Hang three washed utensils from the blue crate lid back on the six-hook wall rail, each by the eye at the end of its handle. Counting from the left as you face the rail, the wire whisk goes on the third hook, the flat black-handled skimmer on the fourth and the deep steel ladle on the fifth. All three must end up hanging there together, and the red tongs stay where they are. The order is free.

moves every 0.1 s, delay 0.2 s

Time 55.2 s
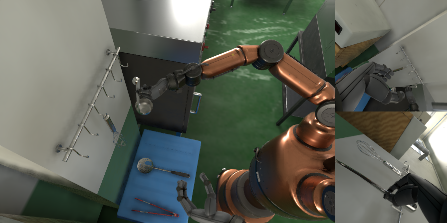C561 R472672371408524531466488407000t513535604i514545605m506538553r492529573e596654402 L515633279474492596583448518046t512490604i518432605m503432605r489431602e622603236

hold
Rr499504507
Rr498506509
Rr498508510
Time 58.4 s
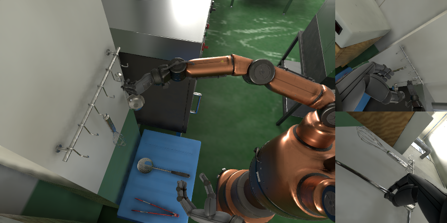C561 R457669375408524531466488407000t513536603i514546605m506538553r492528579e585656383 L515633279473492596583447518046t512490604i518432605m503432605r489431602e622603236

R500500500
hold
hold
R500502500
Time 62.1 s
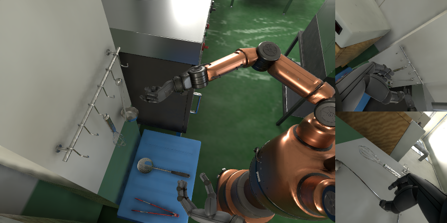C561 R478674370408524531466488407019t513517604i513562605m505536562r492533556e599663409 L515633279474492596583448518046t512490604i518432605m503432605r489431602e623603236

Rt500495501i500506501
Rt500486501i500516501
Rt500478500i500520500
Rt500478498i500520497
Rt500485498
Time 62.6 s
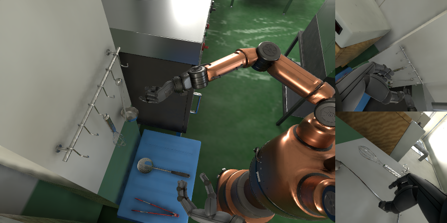C561 R478674370408524531466488407028t513512605i513569606m505536563r492533556e599663409 L515633279474492596583448518046t512490604i518432605m503432605r489431602e623603236

hold
Ri500502500
hold
hold
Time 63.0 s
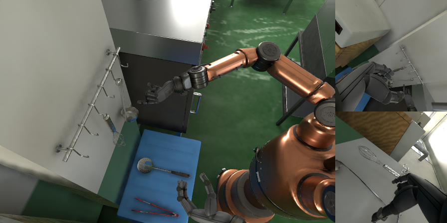C561 R478674370408524531466488407060t513490603i513588604m505536563r492533556e599663409 L515633279474492596583448518046t512490604i518432605m503432605r489431602e623603236

R502505498496502497500t500507501i500491500
R504512495492505493500t500511498i500488497
R506519492487509489500t500513493i500487491e498511499
R507524490484512487500t500512488i500488488
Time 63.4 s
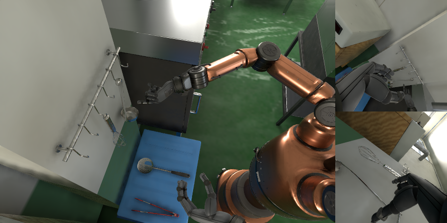C561 R478675370409526531464487408058t513491604i513586605m505536563r492533556e599664409 L515633279474492596583448518046t512490604i518432605m503432605r489431602e623603236

R508524489482513486500t500511489i500490491
R508524489482513486500t500507495i500496498
R508524489483514487500t500506499i501496499m500500499r500501498
R509524488483515488500t500501499m501500500r500501499
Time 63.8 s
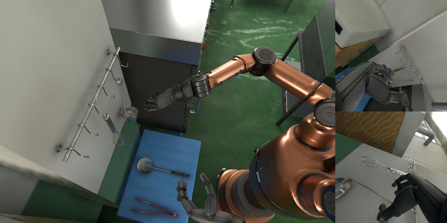C561 R481686366422550536447475419031t513508594i513568593m505536563r492533556e597670408 L515633279474492596583448518046t512490604i518432605m503432605r489431602e623603237

R510522488483517489500t500501498i500499498
R509521489483517490500i500499499r500500501
R509521489483518490500t500504499i500495499e493518488
R510520489484518491500t501511498i502488497m500500498r500500498
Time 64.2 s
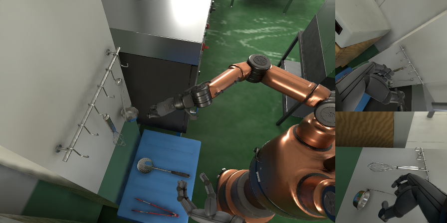C561 R486697361442573536425469442025t513512591i514565592m506536562r492534555e594677404 L515633279474492596583448518046t512490604i518432605m503432605r489431602e623603237

R510519489485519492500t500502500i500498500m499500500r500499500
R509519490485520492500i499504501
R509518489485520493500t500496501m500500501r500500501
R509517489486521494500
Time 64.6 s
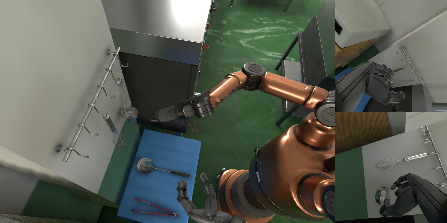C561 R491706356462588530409470473015t513519590i515557590m505536561r492534554e590684398 L515633279474492596583448518046t512490604i518432605m503432605r489431602e622603236

R509516489487522495500e493498487
R509515490487522495500i500501500e492489488
R509513491487522496500e492492487
R509514490488523497500e492495485
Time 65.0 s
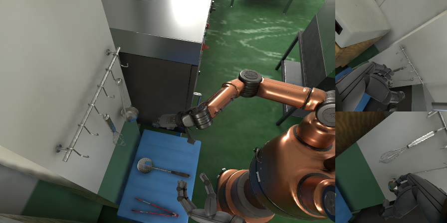C561 R495715351479596519403477509022t513515591i513563591m505536562r492534555e587686392 L515633279474492596583448518046t512490604i518432605m503432605r489431602e623603236

R508514490489524498500
R508512490490524498500e492500481
R508512490491524499500e493497482
R508511491492525500500e493493482
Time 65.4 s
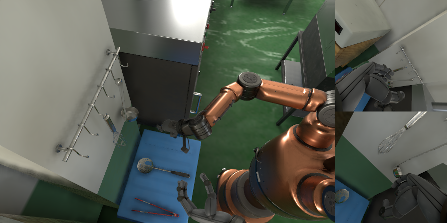C561 R499721346488599507412486546022t513515591i513564591m505536562r492534555e584684386 L515633279474492596583448518046t512490604i518432605m503432605r489431602e623603237

R508510491492525500500e493497480
R507509491493525500500e494496479
R507509491494525501500e494492479
R507508492496525502500e494493477
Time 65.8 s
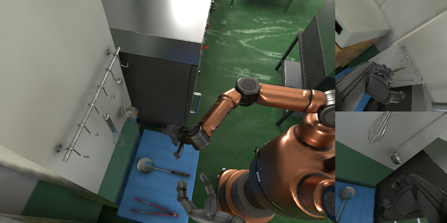C561 R503726342490599498435495576022t513515591i513564591m505536562r492534555e581683377 L515633279474492596583448518046t512490604i518432605m503432605r489431602e622603236

R508506492497526503500e495495476
R508506491497526503500e496494475
R508507492498526503500e496499472
R507505492499525504500e497498472
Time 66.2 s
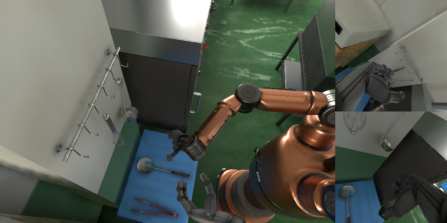C561 R506730338485599496469499595022t513515591i513564591m505536562r492534555e578680368 L515633279474492596583448518046t512490604i518432605m503432605r489431602e622603236

R506504492500523504500
R505502494501519503500
R505502496500514502500
R504502497500510501500
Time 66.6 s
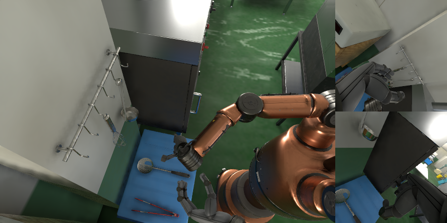C561 R508732335479598501506500600022t513515591i513564591m505536562r492534555e577679356 L515633279474492596583447518046t512490604i518432605m503432605r489431602e623604237

R502500499501506501500
hold
R500500500500500500500
hold
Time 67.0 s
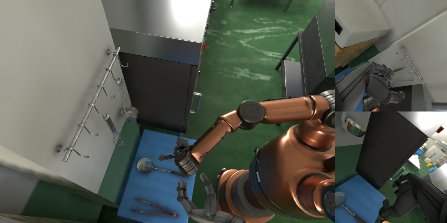C561 R510733334477597505522500597022t513515591i513564591m505536562r492534555e577680349 L515633279474492596583448518046t512490604i518432605m503432605r489431602e623603237

hold
R501501500 L500501500
R501504500e500505501 L500504500e499504498
R500508500e500509501 L501508500e500508500
R500512500e500512500 L501511500e500512501
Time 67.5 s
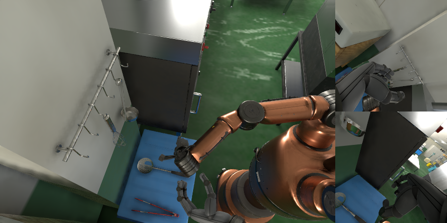C561 R510733334477597505523500597022t513515591i513564591m505536562r492534555e577680349 L515633279474492596583448518046t512490604i518432605m503432605r489431602e622604236

R500514500e500515500 L500514500e500515501
R500516500e500518501 L500516501e500517501
R501519500e500520501 L501520500e500520500
R501523500e500521500 L501523500e500522498
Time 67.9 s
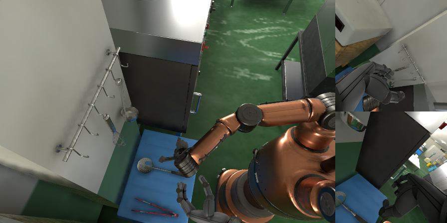C561 R510739334477597505522500597022t513515591i513564591m505536562r492534555e577685349 L515639279474492596583448518046t512490604i518432605m503432605r489431602e622609236

R500525500e500523499 L500525500e499524495
R500525500e500523499 L500525500e499523496
R500522500e500522500 L500522500e500521499
R500520500e500521500 L500520500e500521500
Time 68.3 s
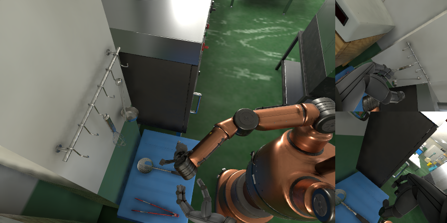C561 R510750334477597505523500597022t513515591i513564591m505536562r492534555e577695349 L515650279474492596583448518046t512490604i518432605m503432605r489431602e622618235

R501520500e500521501 L501520500e500521500
R501520500e500520501 L501520500e500521500
R500520500e500520500 L500520500e500521500
R500521500e500521500 L500521500e500521500
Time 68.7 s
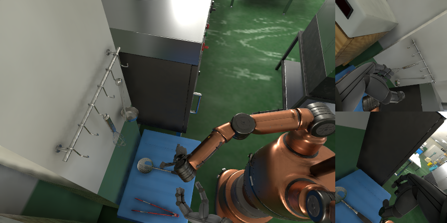C561 R510759334477597505522500597022t513515591i513564591m505536562r492534555e577705349 L515659279474492596583448518046t512490604i518432605m503432605r489431602e622628234

R500520500e500521501 L500520500e500520501
R500520500e500521500 L501520500e500520500
R500520500e500520500 L501520500e500520500
R501519500e500520501 L501519500e500520500
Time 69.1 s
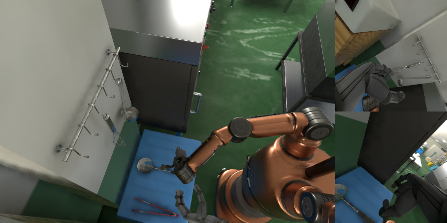C561 R510768334477597505522500597022t513515591i513564591m505536562r492534555e577714349 L515668279474492596583448518046t512490604i518432605m503432605r489431602e622637235

R500518500e500520501 L500518500e500520501
R500521500e500521500 L500521500e499521500
R500521500e500521500 L500521501e500521500
R501520500e500520501 L500520500e500520501
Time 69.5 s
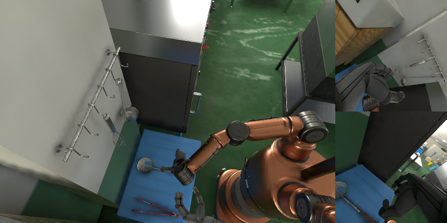C561 R510777334477597505522500597022t513515591i513564591m505536562r492534555e577723349 L515677279474492596583448518046t512490604i518432605m503432605r489431602e622646235

R501519500e500519501 L501519500e500520501
R500520500e500521500 L501520500e500521499
R500520500e500521500 L501521500e500521499
R500520500e500520501 L500520500e500520501
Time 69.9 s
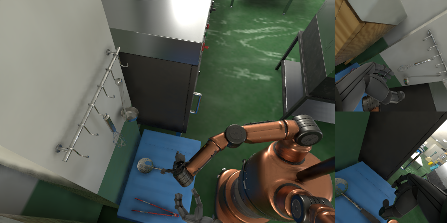C561 R510786334477597505523500597022t513515591i513564591m505536562r492534555e577731349 L515686279474492596583448518046t512490604i518432605m503432605r489431602e622655235

R500520500e500520501 L500520500e500521500
R500522500e500522500 L500521501e500522499
R500520500e500521501 L501520500e500521501
R500520500e500521501 L501520500e500520501
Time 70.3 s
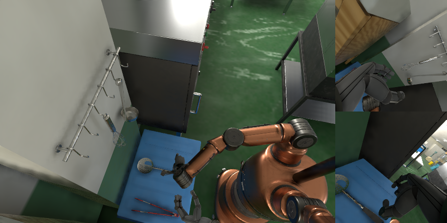C561 R510795334477597505522500597022t513515591i513564591m505536562r492534555e577741349 L515695279474492596583448518046t512490604i518432605m503432605r489431602e622664234

R501520501e500521501 L500521500e500520499
R501520500e500520501 L500519500e500520500
R500520500e500520500 L500520500e500521500
R500520500e500521500 L501520500e500521501
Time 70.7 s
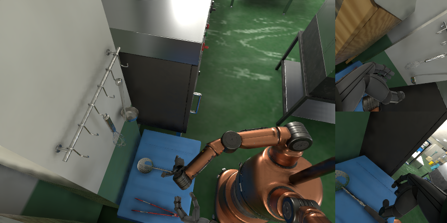C561 R510805334477597505523500597022t513515591i513564591m505536562r492534555e577750349 L515704279474492596583448518046t512490604i518432605m503432605r489431602e622673234

R500521500e500521500 L501521500e500521500
R500521500e500521500 L500521500e500521500
R500521500e500521500 L500521500e500521500
R500521500e500521501 L500521500e500521500
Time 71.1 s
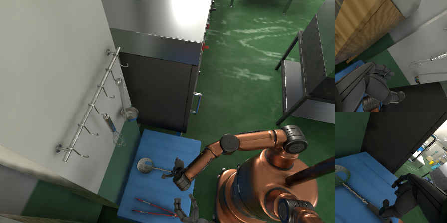C561 R510814334477597505522500597022t513515591i513564591m505536562r492534555e577759349 L515714279474492596583448518046t512490604i518432605m503432605r489431602e622682235

R501519500e500521501 L501520500e500520501
R501519500e500520501 L501520500e500520500
R500519500e500520500 L500519500e500520500
R500517500e500519500 L500516500e500519503
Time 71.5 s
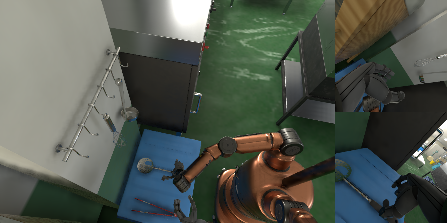C561 R510823334477597505522500597022t513515591i513564591m505536562r492534555e577768349 L515723279474492596583448518046t512490604i518432605m503432605r489431602e622691235

R500514500e500517501 L500513500e501517507
R500510500e500512501 L501510501e501513504
R500507500e500508500 L501507501e500508501
hold
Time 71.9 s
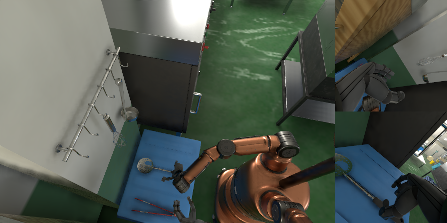C561 R510830334477597505523500597022t513515591i513564591m505536562r492534555e577777349 L515730279473492596583448518046t512490604i518432605m503432605r489431602e622700236

R501502500
L501501500
hold
hold
